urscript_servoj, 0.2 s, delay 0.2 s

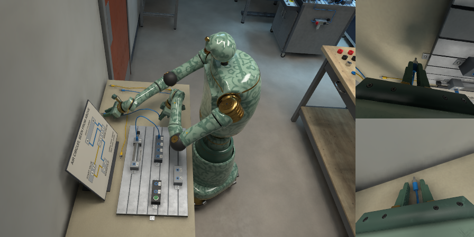R joints 65 -6 -59 32 5 -57 -91, 746 -82 15, 80 -19 -57, -22 -97 1, 28. L joints 63 16 -82 120 78 -127 125, 400 0 64, 41 -7 -91, 20 98 1, 11. Torso joints 296. Base. Camera 497 1142 1324, -12 -66 -74, -99 9 8
servoj([1.1369, -0.1132, -1.0373, 0.5607, 0.0959, -0.9888, -1.5902]) # right
rq_move(191) # right
servoj([1.0971, 0.2752, -1.4262, 2.0920, 1.3681, -2.2236, 2.1866]) # left
rq_move(229) # left
set_torso([0.296])
set_base([0.000, 0.000, 0.0000])

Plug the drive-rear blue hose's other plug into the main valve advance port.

servoj([1.1339, -0.1105, -1.0369, 0.5685, 0.0967, -0.9938, -1.5890]) # right
rq_move(255) # right
rq_move(255) # left
set_base([0.000, 0.000, -0.0002])
